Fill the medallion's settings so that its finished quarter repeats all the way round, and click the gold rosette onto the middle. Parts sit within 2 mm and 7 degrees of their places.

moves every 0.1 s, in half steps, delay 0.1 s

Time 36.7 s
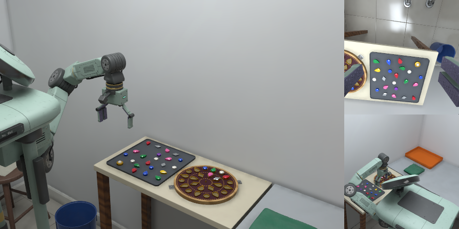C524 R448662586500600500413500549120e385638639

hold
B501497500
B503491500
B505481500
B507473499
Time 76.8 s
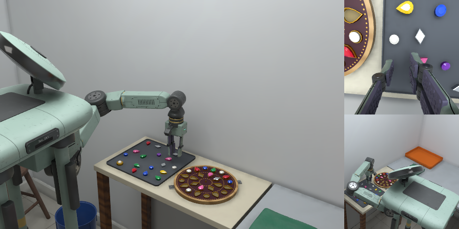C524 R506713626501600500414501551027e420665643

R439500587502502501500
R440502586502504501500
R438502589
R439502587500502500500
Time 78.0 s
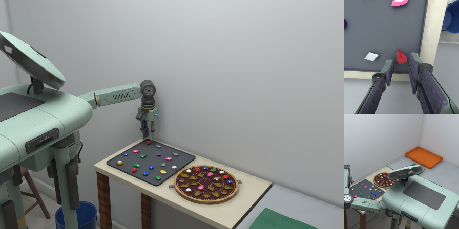C524 R474717671500600500416500554027e389672646

hold
hold
R498514499500500500497
R496526500500498500500
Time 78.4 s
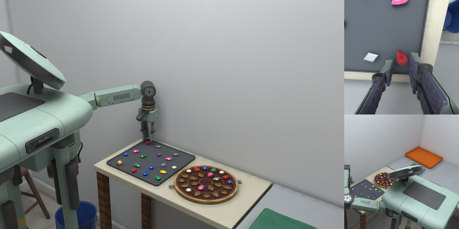C524 R475719671500600500416500554027e389673646

R497528501
R500520500
hold
hold
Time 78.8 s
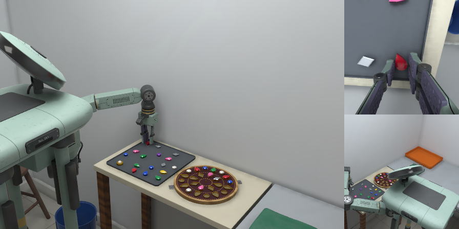C524 R474724671500600500415500553024e388675646

hold
R500500500
R500500500500500500492
hold
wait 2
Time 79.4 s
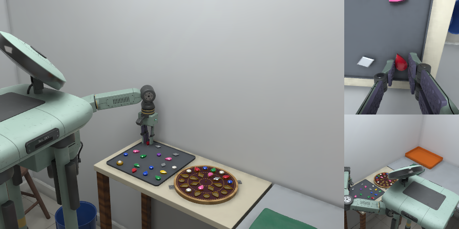C524 R474724671500600500415500553020e388675646

R500496500
R500480500
R503464495
R517464473500496500500
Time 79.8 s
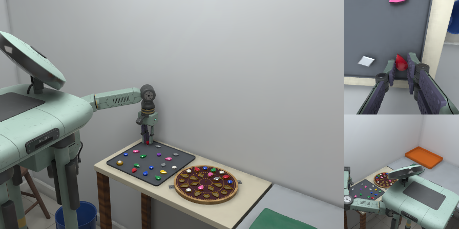C524 R474722671500600500415500553019e388674646

R534474448500492500500
R548482426500490500500
R557486415500488500500
R560490410500486500500
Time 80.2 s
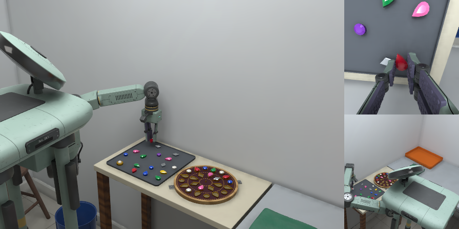C524 R480716661500600500413500549019e393670646

R559490412498486499500
R560492410498488499500
R560494410498488499500
R560496410500488500500
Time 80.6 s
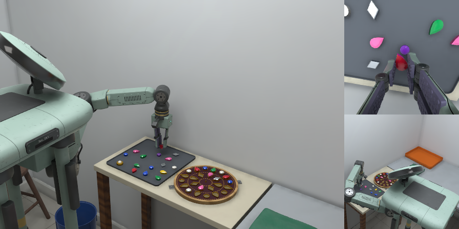C524 R493714642500600500409500541019e404667646

R560496410500488500500
R560496410498488499500
R559496412498488499500
R560496410498486499500
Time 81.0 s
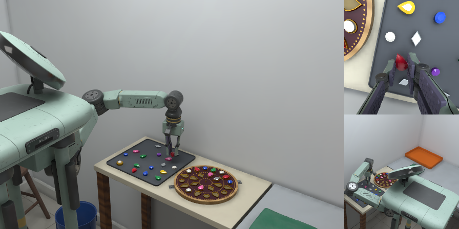C524 R506713623500600500405500532019e419664643

R559496412500486500500
R560498410500488500500
R562498411500488500500
R559500412499488497500
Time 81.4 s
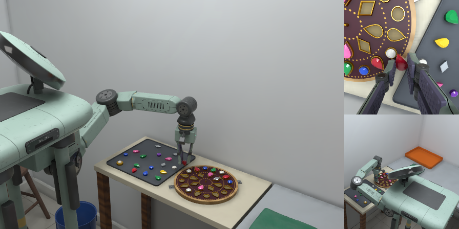C524 R519712604499600500403499523019e436661637

R561500408499488497500
R560500410498488499500
R559502412500488500500
R560504410501488498500
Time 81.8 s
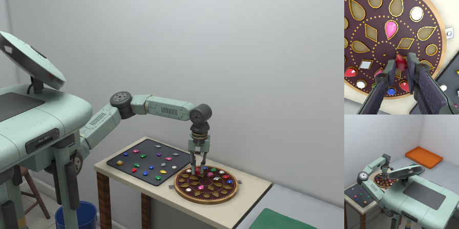C524 R531712585499600500401500514019e452660627

R559506412501488498500
R549510425499488497500
R540516442498490499500
R521520471
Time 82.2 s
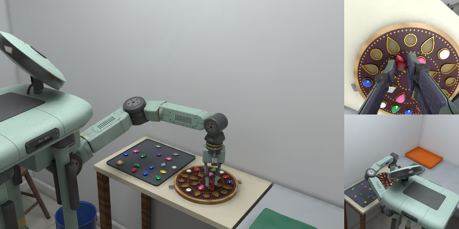C524 R542713569499600500400499506019e467661613

R507522488
R500514500
hold
hold
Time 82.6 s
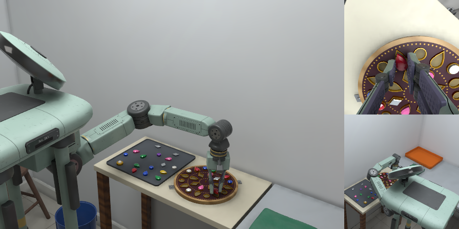C524 R546718563500600500400500503019e470663610

hold
R500510500
R500518500
R500520500
R500512500
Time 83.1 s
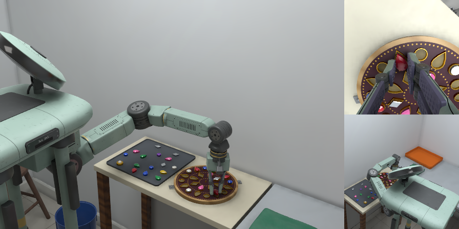C524 R546719563500600500400500503019e470663611

R500506500
hold
hold
R500500500500500500510
R500500500500500500507
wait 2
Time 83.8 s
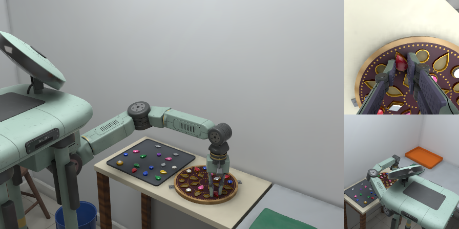C524 R546721563500600500400500503019e470664611

hold
hold
R500498500
R500482500
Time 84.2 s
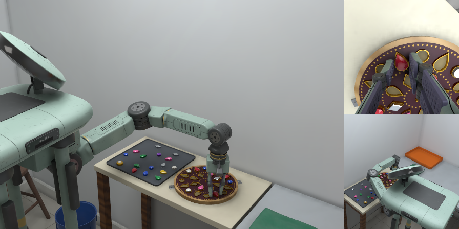C524 R546721563500600500400500503027e470664611

R495464504
R477462524501504498500
R455474548500508500500
R436484569500512500500
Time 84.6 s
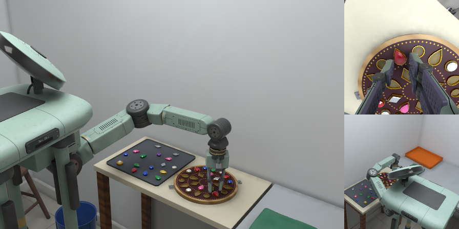C524 R544716565500600500400500504027e468661612

R425490580500516500500
R423492583500516500500
R421496587499516502500
R421500584501516503500
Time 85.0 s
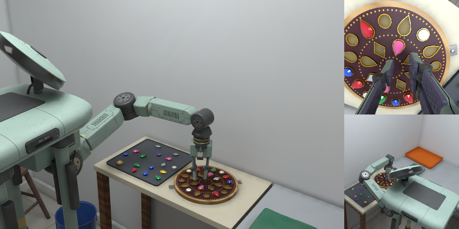C524 R530713580501600500401501514027e452660627

R421500584501516503500
R422502582499516502500e405500543
R421504584499516502500e402506539
R420506586501516503500
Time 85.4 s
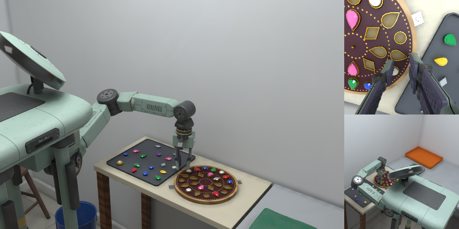C524 R513713598501600500403501525027e432660638

R425508580501516503500
R434514573500514500500
R449518554500510500500
R471522532
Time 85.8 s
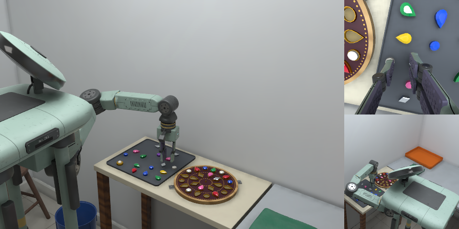C524 R497715615501600500407501536027e412664644

R490522510501502503500
R500514500
hold
hold
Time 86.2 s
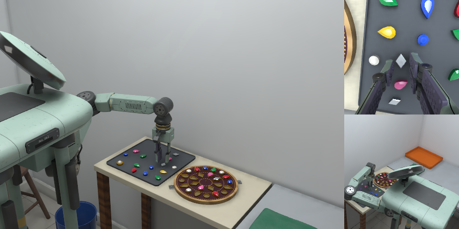C524 R494719619500600500408500539027e408667645

hold
R502514501
R502528501
R500528500
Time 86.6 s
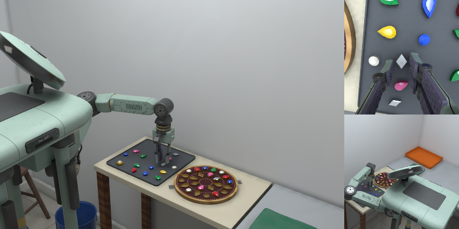C524 R494720619500600500408500538027e408667645

R500518500
R499508502
hold
hold
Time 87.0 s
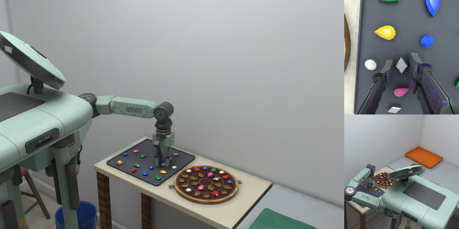C524 R494724619500600500408500538027e408669646

hold
R500500500500500500487
hold
hold
hold
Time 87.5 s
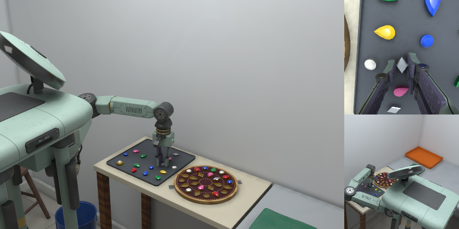C524 R494724619500600500408500538018e408669646

hold
hold
R500490500
R500472500
R510460494500494500500
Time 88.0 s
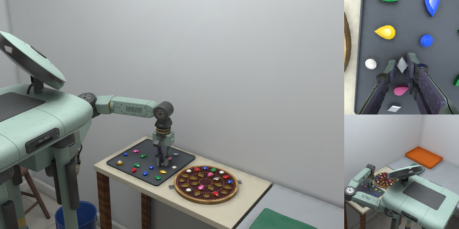C524 R494722619500600500408500538018e408669646

R528462483500484500500
R548470472500474500500
R565478463500466500500
R573484461500464500500
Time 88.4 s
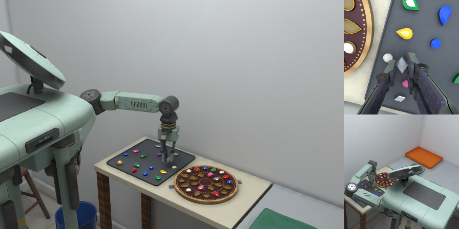C524 R499715616500600500404500528018e414664644

R575488460501464498500
R576490458501464498500
R575494457501462498500
R574498459501462498500
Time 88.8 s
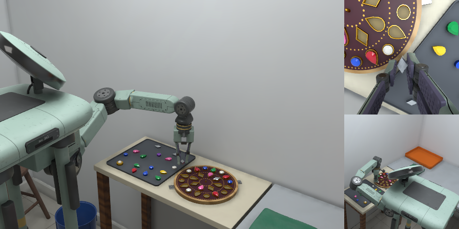C524 R515713607499600500400499502018e431660638

R576502458499462497500
R569508463498466499500
R553516470500472500500
R533522482501482498500
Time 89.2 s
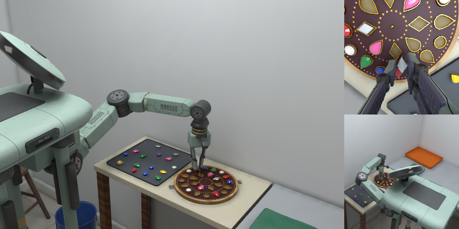C524 R532713598499600499404499472018e446659630

R516524493501492498500
R503518499
hold
hold
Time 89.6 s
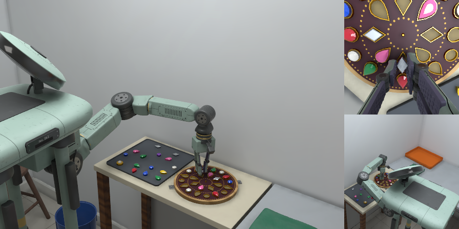C524 R535718596500600500406500467018e451661628

R500500500
hold
R500506500
R498514499
R498518499
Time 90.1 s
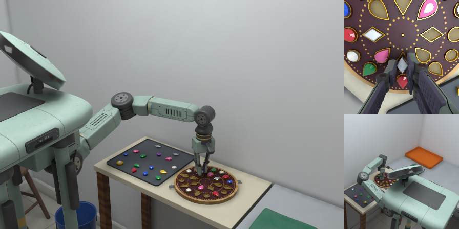C524 R535718596500600500406500467018e451661628

R500516500
R500510500500498500500
hold
hold
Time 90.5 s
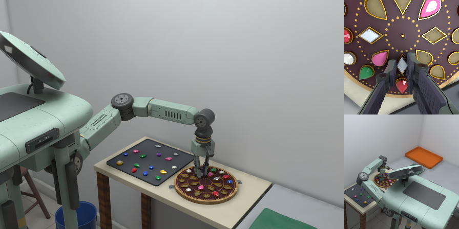C524 R535721596500600500406500466018e451662629

R500502500500500500510
R500502500500500500508
hold
hold
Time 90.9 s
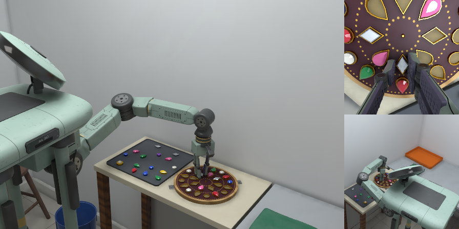C524 R535721596500600500406500466022e451662629

R500496500
R500480500
R496462503
R478460515500496500500
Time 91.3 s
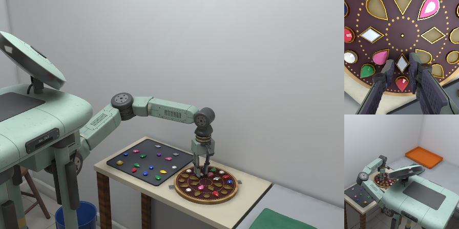C524 R535719596500600500406500466026e451662629

R455468527500492500500
R434480541500488500500
R421490547500486500500
R416500551500484500500
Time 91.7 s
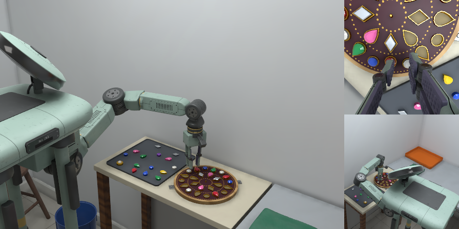C524 R526713601500600500408500461026e442657632

R420506549499486502500e418520539
R430514543499488502500e432534535
R448522531499490502500
R472526517
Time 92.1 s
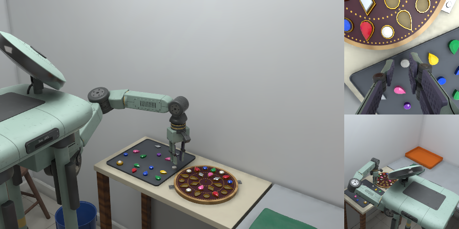C524 R509714611501600500412501452026e424660641

R490524506
R500514500
hold
hold
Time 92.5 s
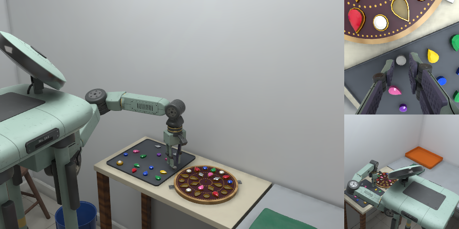C524 R506719613500600500413500450026e420662642

hold
R502514501
R502526501
R500528500
R500520500
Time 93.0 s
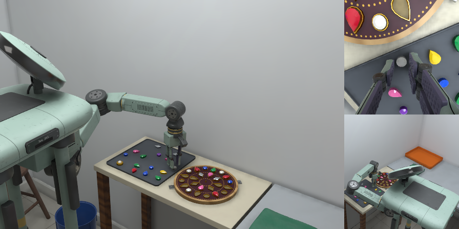C524 R506721614500600500413500450026e421664643

hold
hold
hold
R500500500500498500489
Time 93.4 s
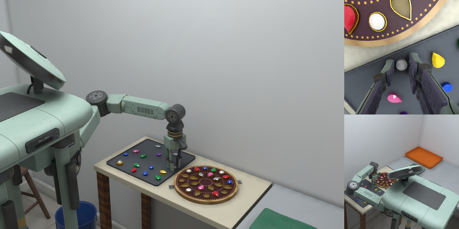C524 R506724614500600500413500450026e421665643

hold
R500500500500500500500
hold
hold
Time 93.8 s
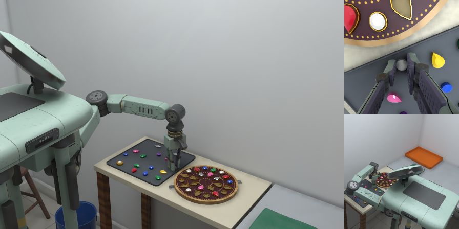C524 R506724614500600500414500449019e421665643

hold
R500490500
R500472500
R510460490
R530462471500502500500
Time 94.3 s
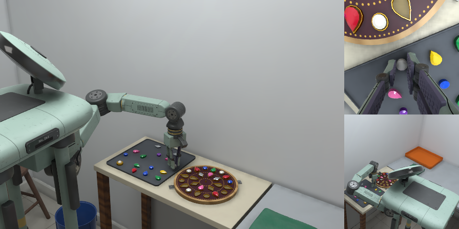C524 R506720614500600500414500449018e421664643

R551472451500504500500
R566478436500506500500
R572484428500506500500
R572490428501506498500
